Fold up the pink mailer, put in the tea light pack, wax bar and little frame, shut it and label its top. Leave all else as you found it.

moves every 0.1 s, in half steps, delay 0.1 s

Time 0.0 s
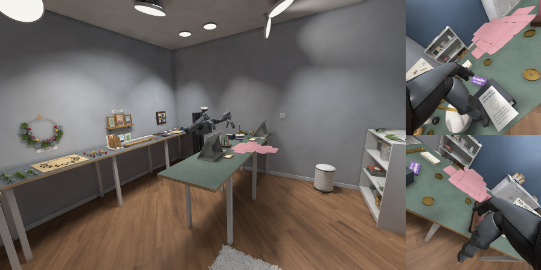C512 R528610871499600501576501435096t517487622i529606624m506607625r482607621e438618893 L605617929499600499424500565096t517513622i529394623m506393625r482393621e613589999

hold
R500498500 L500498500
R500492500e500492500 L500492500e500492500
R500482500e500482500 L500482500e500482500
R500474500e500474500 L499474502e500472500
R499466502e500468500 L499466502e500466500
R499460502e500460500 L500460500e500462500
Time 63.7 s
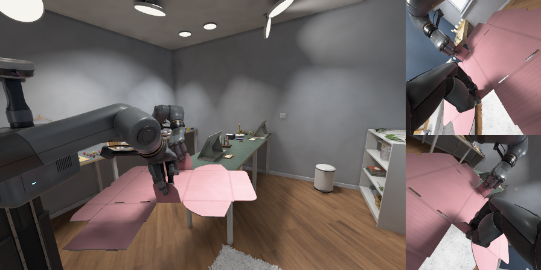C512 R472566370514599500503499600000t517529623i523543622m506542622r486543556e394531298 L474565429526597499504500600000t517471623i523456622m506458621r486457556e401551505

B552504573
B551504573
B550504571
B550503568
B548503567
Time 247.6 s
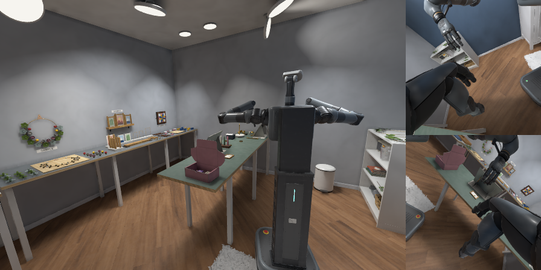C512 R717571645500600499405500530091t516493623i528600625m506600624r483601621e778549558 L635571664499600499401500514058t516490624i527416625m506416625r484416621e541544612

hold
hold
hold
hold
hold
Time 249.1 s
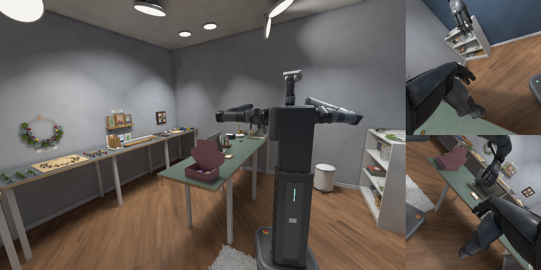C512 R715570645500600500404500529091t516493623i528600625m506600624r483601621e777549561 L625577667500600499402500481076t516499624i528407625m506406625r483407621e535540603

L444542520501444498500e494478481
L446540521501446498500i500495499r499493500e495484485
L444540520501446498500e498500495
L444540520503446499500e499514504
L444542518503446499500e495538509
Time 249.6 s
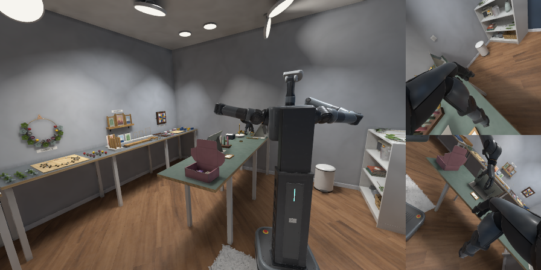C512 R716570645500600500404500529091t516493623i528600625m506600624r483601621e777549561 L612589675501600498424500435096t517513622i529396624m506393625r482394621e531524591

L444540520503444499500
L441540521503444499500
L441542521503444499500
L444542520503442497500
L444542520503442497500e491616518
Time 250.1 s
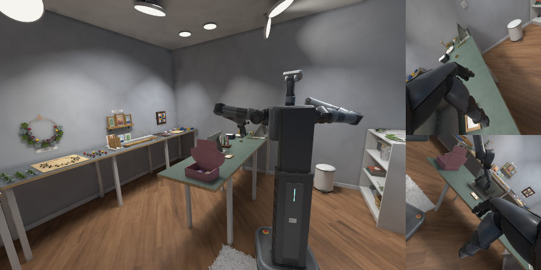C512 R716570645500600500404500529091t516493623i528600625m506600624r483601621e777549561 L599601682503600499465500406096t517513622i529396624m506393625r482393621e531524589

L444540520503444499500e497622520
L447542521503444499500
L449542522503446499500
L451542523503446499500
L450544520502446501500
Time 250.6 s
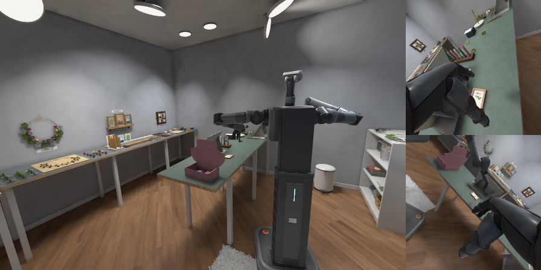C512 R716570645500600500404500529091t516493623i528600625m506600624r483601621e777550561 L586613690504600502516501401096t517513622i529396624m506393625r482393621e529544589

L450542520502446501500
L451542523503446499500
L451544523503446499500
L449544522502446501500
L450544520502446501500e551560553
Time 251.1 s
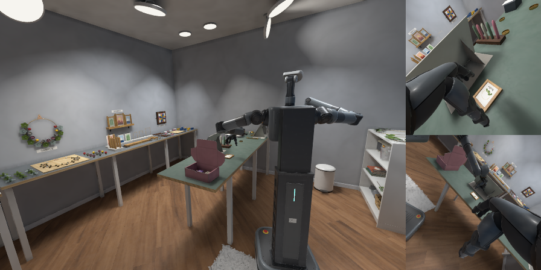C512 R716570645500600500404500529091t516493623i528600625m506600624r483601621e777550561 L573625697504600505562501422096t517513622i529396624m506393625r482393621e534562594

L454540520503450499500
L471524511502468501500
L489510500
L497500497
hold
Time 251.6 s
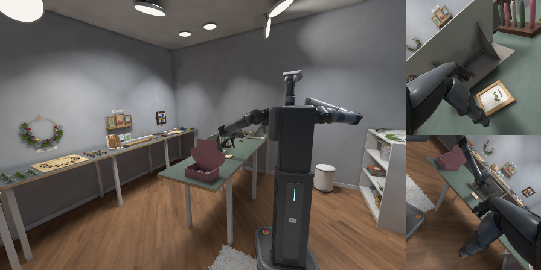C512 R716570645500600499404500529091t516493623i528600625m506600624r483601621e777549561 L566631701502600506582502443096t517513622i529396624m506393625r482393621e540571599

hold
hold
L495500496
L492500493
L493500491
hold
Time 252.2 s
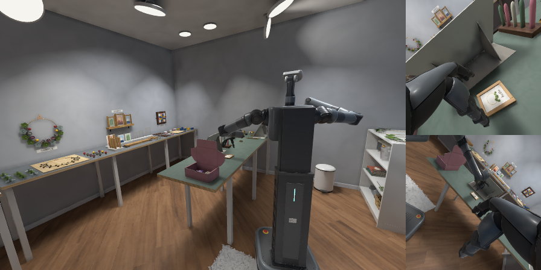C512 R716570645500600499404500529091t516493623i528600625m506600624r483601621e777549561 L565631701502600506582502443096t517513622i529396624m506393625r482393621e540570599

hold
hold
hold
hold
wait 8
L500538513501500498500
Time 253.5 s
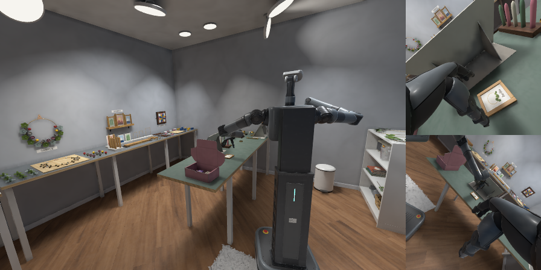C512 R716570645500600500404500529091t516493623i528600625m506600624r483601621e777549561 L565631700502600506582502443096t517513622i529396624m506393625r482393621e539570599

L502576529
L503590531
L504582525502500501500
L502570511
L500560500e548526532
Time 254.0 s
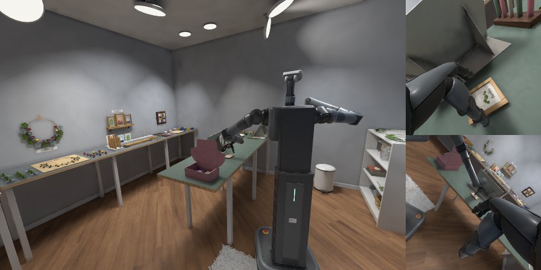C512 R716570645500600499404500529091t516493623i528600625m506600624r483601621e777549561 L566650708503600506582501443096t517513622i529396624m506393625r482393621e548579603

L500554496
L498548495
L500532496
hold
L500502496
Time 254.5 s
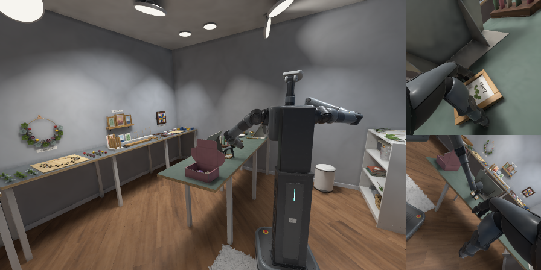C512 R716570645500600500404500529091t516493623i528600625m506600624r483601621e777549561 L566661708502600507582502443096t517513622i529396624m506393625r482393621e553583605

hold
hold
hold
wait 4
Lt500490502i500504501m500503500r500503500
Lt500489502i500505501m500505500r500505500
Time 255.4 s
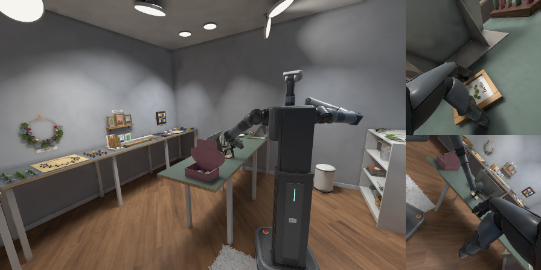C512 R716570645500600500404500529091t516493623i528600625m506600624r483601621e777549561 L566661708502600507582502443096t517512622i529396624m506393625r482394621e553584605

Li500499500
Lt500499500m500505500r500504500
Lm500505500r500504500
Lm500505500
Lm500505500r500504500
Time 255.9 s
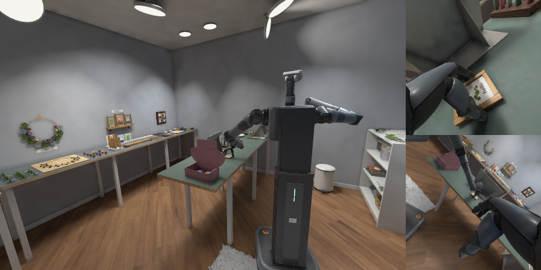C512 R716570645500600500404500529091t516493623i528600625m506600624r483601621e777549561 L566661708502600507582502443091t517506623i529397625m506400625r483400621e553584605

Lt500497501i500499500m500501500r500499500
Lt500491502i500503501r500499500
Lt500486502i500506501m500502500r500501500
Lt500484502i500507502m500504501r500501500
R500500496 Lt500486501m500506500r500502500
Lr500503500
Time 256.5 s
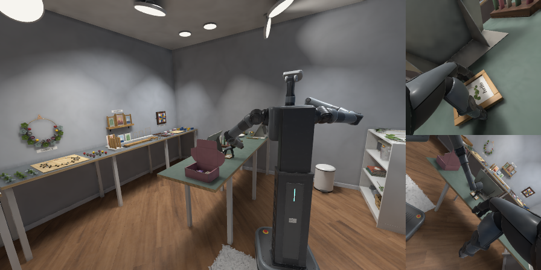C512 R716570645500600500404500529091t516493623i528600625m506600624r483601621e777549561 L566661708502600507582502443087t517503624i529399625m506400624r483400621e553583605

hold
hold
L498480495r500503501
L498456495
L499438497
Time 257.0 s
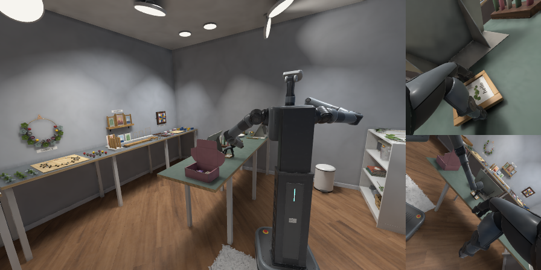C512 R715570645500600499404500529091t516493623i528600625m506600624r483601621e777549561 L566658708502600507582502443086t517503624i529399625m506401624r483401621e552583605

L499428497
L500412496501502498500e492470521
L502402494500506500500e488464521
L514410486500518500500e486466514
L527422478500532500500
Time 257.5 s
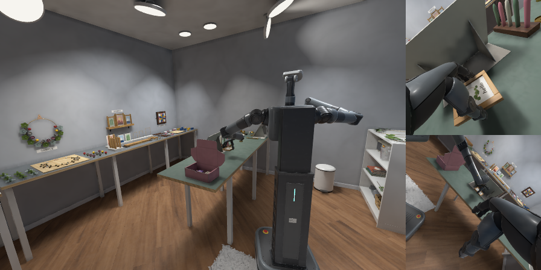C512 R715570645500600499404500529091t516493623i528600625m506600624r483601621e777549561 L567636708503600507580502440086t517503624i529399625m506401624r483401621e545574603

L534434472497544501500
L540442468497550501500
L543450465500554500500
L545454465500554500500
L543456465497554501500
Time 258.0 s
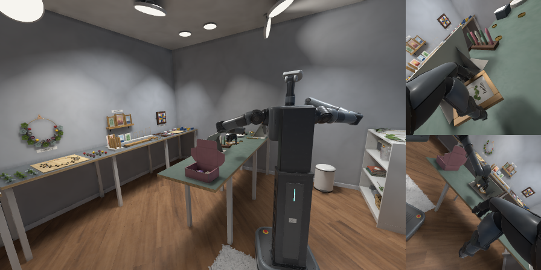C512 R715570645500600499404500529091t516493623i528600625m506600624r483601621e777549561 L578619700504600505546502411086t517503624i529399625m506401624r483401621e535561596

L542456466497554501500e493464506
L540456466500554500500e495462507
L538454465500554500500e498460510
L538454465498554499500
L538454465500554500500
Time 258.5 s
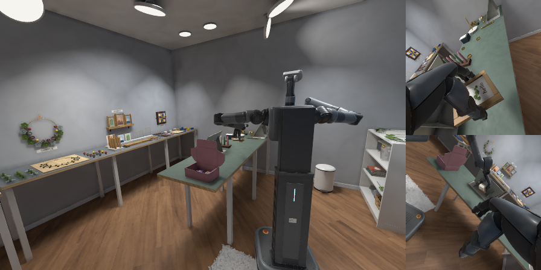C512 R715570645500600499404500529091t516493623i528600625m506600624r483601621e777549561 L591607691504600501496501400086t517503624i529399625m506401624r483401621e530544592

L536454464500552500500
L536452466500552500500
L538450467502554501500
L538450467502554501500
L538452465500554500500
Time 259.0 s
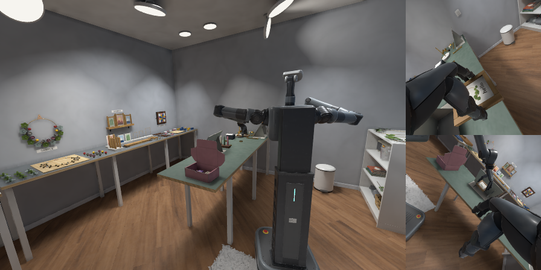C512 R715570645500600499404500529091t516493623i528600625m506600624r483601621e777549561 L604595683503600499447501415086t517503624i529399625m506401624r483401621e530528590

L540452466500554500500
L540452466501554498500
L540452466501554498500
L542452466501554498500
L544452467500554500500
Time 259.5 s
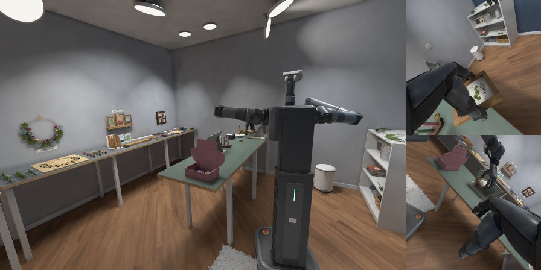C512 R715570645500600500404500529091t516493623i528600625m506600624r483601621e777549561 L617583674501600499412501453086t517503624i529399625m506401624r483401621e531528594

L545454465500554500500
L547456466500554500500
L546456468500554500500
L543458469500550500500
L525472479500532500500
